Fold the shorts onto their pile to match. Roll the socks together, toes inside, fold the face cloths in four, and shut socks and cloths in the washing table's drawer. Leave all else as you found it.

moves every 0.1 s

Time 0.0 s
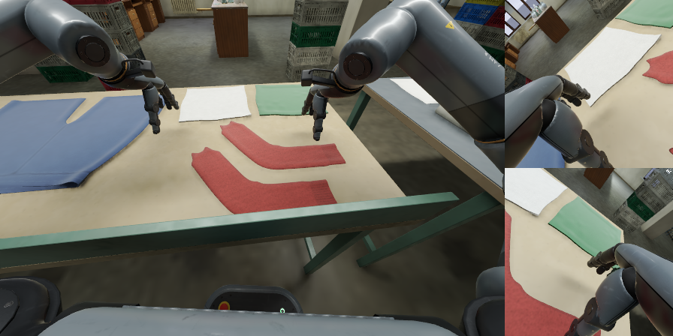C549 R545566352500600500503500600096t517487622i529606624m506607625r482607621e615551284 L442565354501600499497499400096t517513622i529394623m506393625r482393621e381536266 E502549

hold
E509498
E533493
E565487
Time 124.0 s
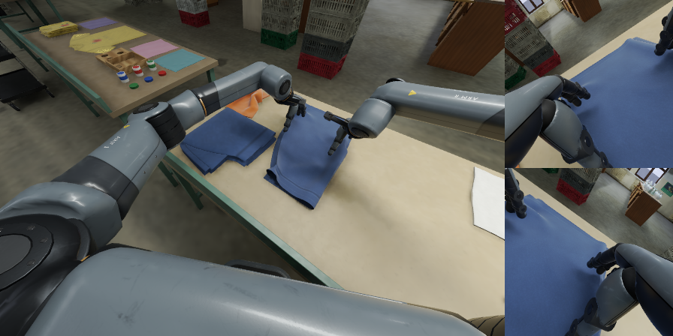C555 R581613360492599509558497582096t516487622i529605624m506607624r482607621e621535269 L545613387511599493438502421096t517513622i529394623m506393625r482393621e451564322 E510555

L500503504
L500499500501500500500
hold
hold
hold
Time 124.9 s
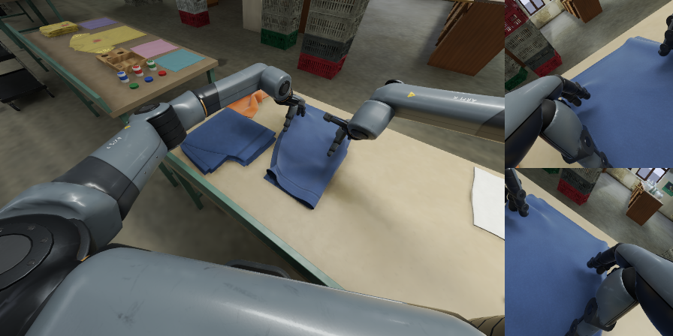C555 R581613360492599509558497582096t516487622i529605624m506607624r482607621e621535269 L545613388511599494438502421096t517513622i529394623m506393625r482393621e451564322 E510555

R500504500 L500504500
R500507499 L500507500
R500509499 L500510500
R500510500 L500510500
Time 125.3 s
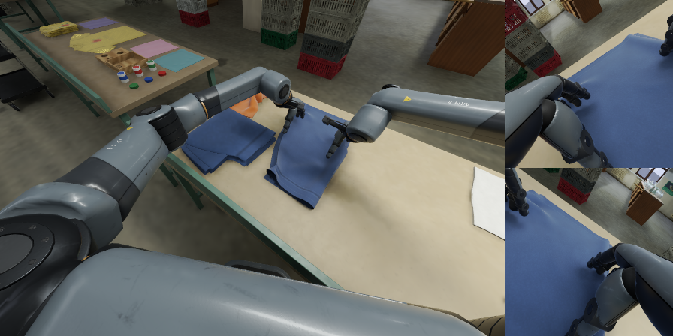C555 R581616359492599509558497582096t516487622i529605624m506607624r482607621e621536269 L545617388511599494438502421096t517513622i529394623m506393625r482393621e451565322 E510555

R500511500 L500511500
R499510500 L500511500
R500510500 L500510499
R500508500 L500508499
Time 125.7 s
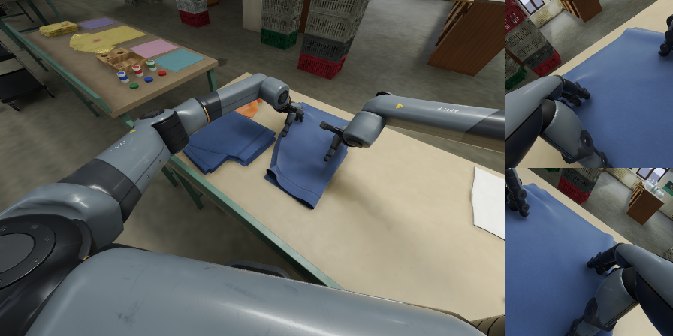C555 R581621360492599509558497582096t517487622i529605624m506607624r482607621e620538270 L545621388511599494438502421096t517513622i529394623m506393625r482393621e452567321 E510555

R500505500
hold
L500501500
Rt501500500m500500501
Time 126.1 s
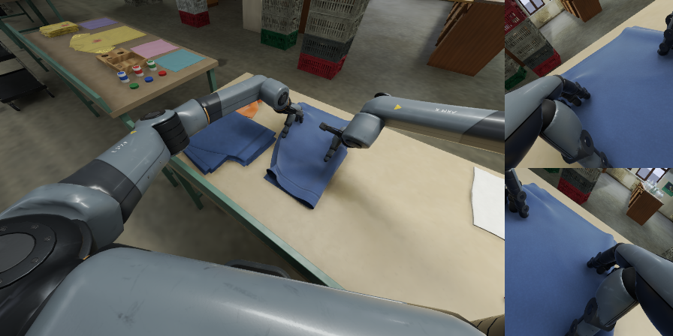C555 R581621360492599510558497582096t516487622i529605624m506607624r482607621e620538271 L545622388511599494438503421096t517513622i529394623m506393625r482393621e452568321 E510555

hold
hold
R500502500499500501500 L500500501
L500501502
hold
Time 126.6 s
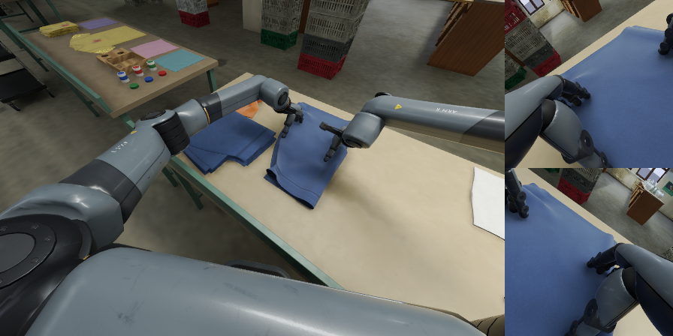C555 R581621360492599509558497582096t517487622i529605624m506607625r482607621e620538271 L545622388511599494438503421096t517513622i529394623m506393625r482393621e452568321 E510555

hold
Rt500501500
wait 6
Rt500501500
Rt500502500
hold
Rt500502500m500500499
Rt500502501
Rt501503501
